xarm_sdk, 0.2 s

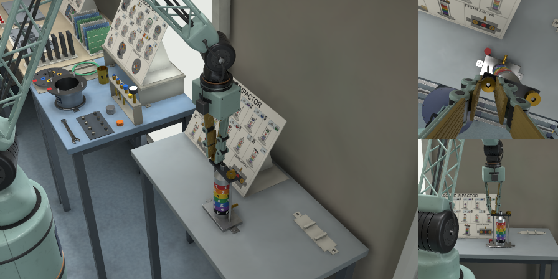R 624 -183 1083, 0 0 -100, 19 -98 0, 25. Camera 6 -1200 2047, 40 68 -61, 86 -51 0
arm.set_servo_cartesian([624.4, -183.2, 1083.1, 179.9, 0.2, 10.7])
arm.set_gripper_position(121)

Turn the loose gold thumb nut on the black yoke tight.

arm.set_servo_cartesian([625.2, -182.6, 1083.2, 179.9, 0.2, -2.8])
arm.set_gripper_position(170)
